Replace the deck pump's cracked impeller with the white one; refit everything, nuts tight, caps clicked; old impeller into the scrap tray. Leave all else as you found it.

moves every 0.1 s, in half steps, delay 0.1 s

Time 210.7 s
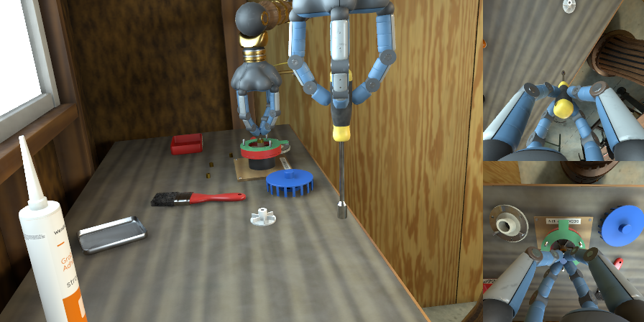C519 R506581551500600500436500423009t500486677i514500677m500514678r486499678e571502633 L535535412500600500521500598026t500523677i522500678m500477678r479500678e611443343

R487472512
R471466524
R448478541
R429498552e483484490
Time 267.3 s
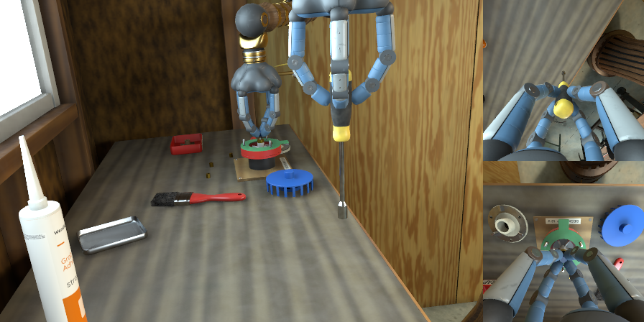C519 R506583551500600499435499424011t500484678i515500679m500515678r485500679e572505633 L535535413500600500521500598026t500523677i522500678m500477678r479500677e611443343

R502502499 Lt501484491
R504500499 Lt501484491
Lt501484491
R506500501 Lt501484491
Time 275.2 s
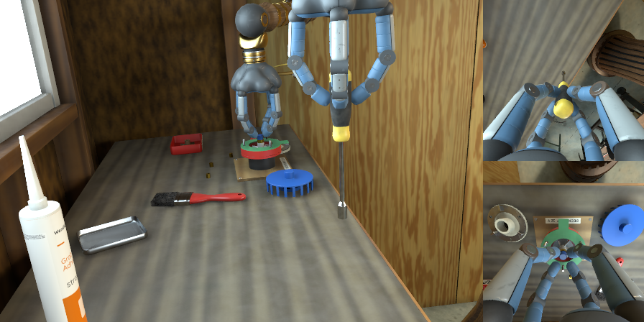C519 R506580551500600500435499424028t500476679i523500679m500523679r476500679e572503634 L535535412500600500521500598026t500523677i522500678m501477678r479500677e611443343

R513464552 Lt502484491
R520482577e540480545 Lt502484491
R524496594 Lt502484491
R526508600r499500500 Lt502484491
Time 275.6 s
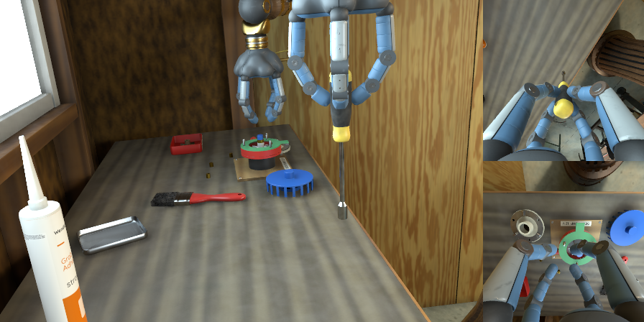C519 R510575567499600499435499424044t500468679i532500679m500532679r468500679e582499644 L535535413500600500521500598026t500523677i522500678m501477678r479500677e611443343

R523520599 Lt502484491
R523530595e558498535 Lt502484491
R519534580 Lt502484491
R514534557 Lt502484491
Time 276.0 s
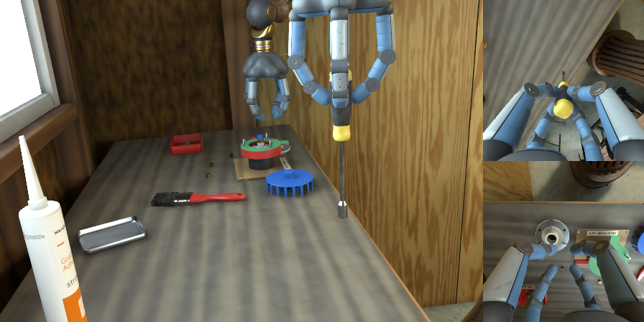C519 R514581587500600499435499424044t500468679i532500679m500532679r468500679e596499652 L535534413500600500521500598026t500523677i522500678m501477678r479500677e611443343

R511528532 Lt502484491
R507512512 Lt502484491
Lt502484491
Lt502484491
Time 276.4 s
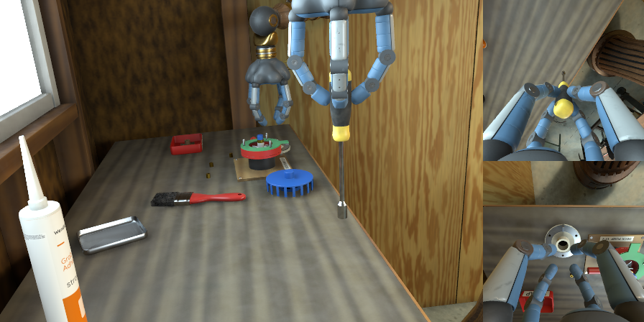C519 R516585592500600499435499424044t500468679i532500679m500532679r468500679e600501653 L535535413500600500521500598026t500523677i522500678m501477678r479500677e611443344

Lt502484491
R502498499 Lt502484491
Lt502484491
Lt502484491
Lt502484491
Lt502484491
Lt502484491
Lt502484491
R503500498 Lt502484491
R503518500 Lt502484491
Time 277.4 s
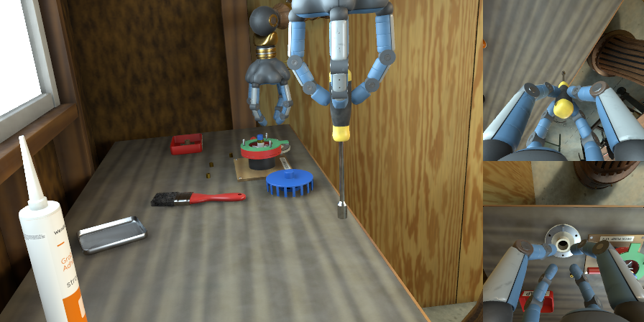C519 R515585592500600499435499424044t500468679i532500679m500532679r468500679e600501653 L535535413500600500521500598026t500523677i522500678m501477678r479500677e611443344

R503538500 Lt502484491
R503552500 Lt502484491r515500492
R502554499 Lt502484491
R502552499 Lt502484491
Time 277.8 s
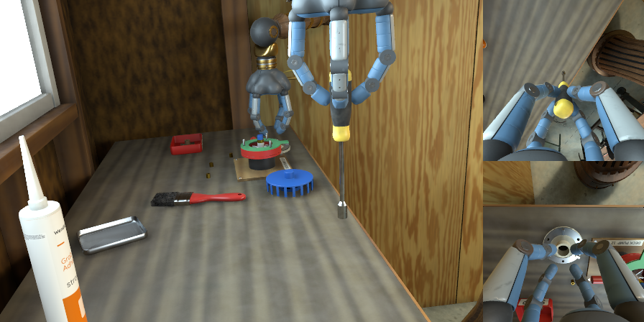C519 R515596592500600499435500424044t500468679i532500679m500532679r468500679e600506651 L535535413500600500521500598026t500523677i522500678m501477678r479500677e611443344

R503544498e493518488 Lt502484491r515501492
R504526499 Lt502484491
Lt502484491i483497491
Lt502484491
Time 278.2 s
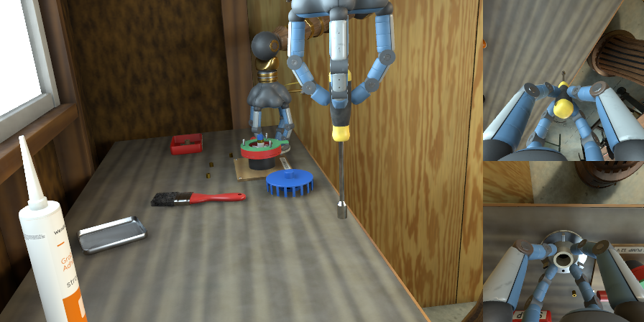C519 R516603592500600499435499424044t500468679i532500679m499532679r468500679e600509650 L535535413500600500521500598026t500523677i522500678m501477678r479500677e611443344

R502498499t500502500i498500500m501498500r502499500 Lt502484491
Rt500504500i496500500m501496500r505500500 Lt502484491
Rt500504500i496500500m500496500r505500500 Lt502484491
Rt500504500i495500500m500495500r505500500 Lt502484491
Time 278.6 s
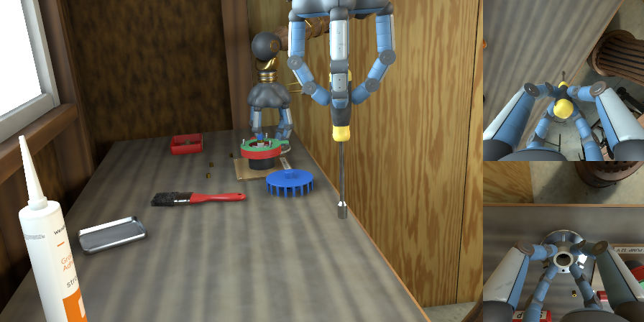C519 R515603592500600499435499424038t500471679i529500679m500529679r472500679e600509650 L535535413500600500521500598026t500523677i522500678m501477678r479500677e611443344

Rt500501500i498500500m500499500r501500500 Lt502484491
Rt500505498i493500497m500494497r507500497 Lt502484491
Rt500510495i486500492m500486493r515500492 Lt502484491
Rt500514493i480500489m500481490r520500489 Lt502484491
Lt502484491
